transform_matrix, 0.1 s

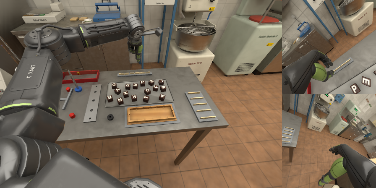R 391 -412 348, 0 0 -100, 100 0 0, 96, tips 15 -12 123, 21 106 124, 4 106 125, -13 107 122, -28 104 102. L 630 320 143, -1 0 -100, -87 -48 0, 13, tips 15 -33 124, 24 -61 126, 6 -61 125, -10 -40 66, -22 -39 59. Base. Head 27 47. Camera 94 35 489, 61 31 -73, 45 -89 0
right matrix: 0.000 1.000 -0.002 0.391 1.000 0.000 0.002 -0.412 0.002 -0.002 -1.000 0.348; gripper: 0.096; thumb: 0.015 -0.012 0.123; index: 0.021 0.106 0.124; middle: 0.004 0.106 0.125; ring: -0.013 0.107 0.122; little: -0.028 0.104 0.102
left matrix: 0.484 -0.875 -0.005 0.630 -0.875 -0.484 -0.001 0.320 -0.002 0.005 -1.000 0.143; gripper: 0.013; thumb: 0.015 -0.033 0.124; index: 0.024 -0.061 0.126; middle: 0.006 -0.061 0.125; ring: -0.010 -0.040 0.066; little: -0.022 -0.039 0.059
base: 0.000 0.000 0.000
head: 0.463 0.812

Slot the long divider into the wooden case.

right matrix: 0.000 1.000 -0.001 0.391 1.000 0.000 0.001 -0.412 0.001 -0.001 -1.000 0.348
left matrix: 0.514 -0.858 0.006 0.642 -0.858 -0.514 -0.004 0.348 0.006 -0.003 -1.000 0.097; thumb: 0.015 -0.032 0.125; little: -0.021 -0.039 0.059
